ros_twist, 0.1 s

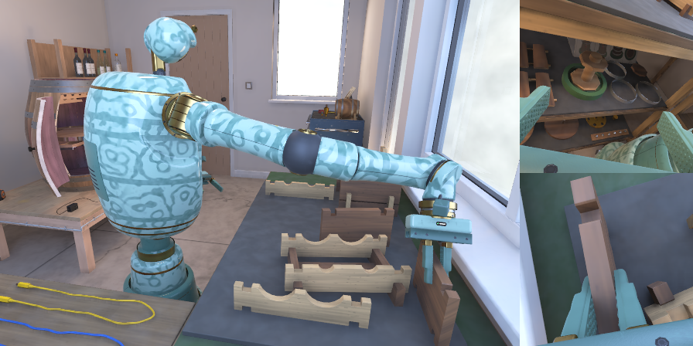R 331 -761 101, -35 -32 -88, -67 74 0, 18. L 314 202 -10, 21 -91 -36, -93 -30 20, 110. Base. Camera -269 -1002 487, 55 78 -30, 82 -57 1

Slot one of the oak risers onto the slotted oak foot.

right_twist: {linear: {x: 0.002, y: 0.002, z: 0.071}, angular: {x: 0.00, y: 0.00, z: 0.00}}
right_gripper: {position: 0.000}
left_twist: {linear: {x: 0.000, y: 0.000, z: 0.000}, angular: {x: 0.00, y: 0.00, z: 0.00}}
left_gripper: {position: 0.110}
cmd_vel: {linear: {x: 0.000, y: 0.000}, angular: {z: 0.00}}
